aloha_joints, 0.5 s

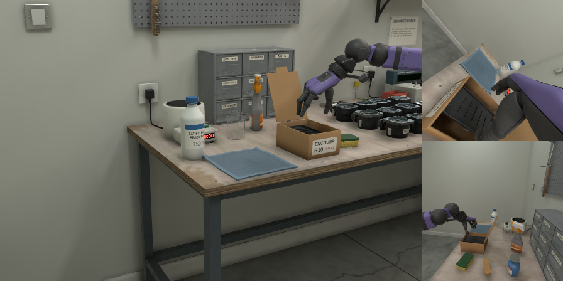R joints -41 40 63 -33 -60 -15, 468 527 941, 29 0 -96, 8 100 2, 85, tips 15 -2 122, 24 97 121, 6 98 123, -9 32 79, -18 32 71. Torso joints 321. Base. Camera -644 1458 1262, 86 -43 -29, -45 -90 0
[-0.711, 0.698, 1.105, -0.577, -1.052, -0.265, 0.91, 0.015, -0.002, 0.122, 0.024, 0.097, 0.121, 0.006, 0.098, 0.123, -0.009, 0.032, 0.079, -0.018, 0.032, 0.071, 0.321, 0.000, 0.000, 0.000]

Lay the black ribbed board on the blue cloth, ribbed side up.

[-0.708, 0.721, 1.061, -0.613, -1.043, -0.300, 0.91, 0.015, -0.003, 0.122, 0.024, 0.097, 0.121, 0.006, 0.098, 0.123, -0.009, 0.031, 0.079, -0.018, 0.032, 0.071, 0.321, 0.000, 0.000, 0.000]
